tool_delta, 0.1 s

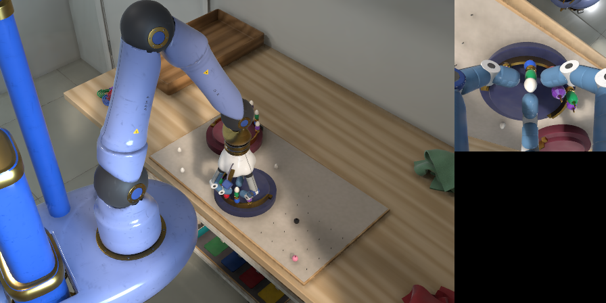R 14 1053 983, 0 100 0, -70 0 71, 25, tips 0 -20 132, 18 10 132, -18 10 133. Base. Camera 1141, -1 68 73, 100 1 0

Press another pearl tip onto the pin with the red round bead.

R490502484500500501501t500500500i500500500m500500500
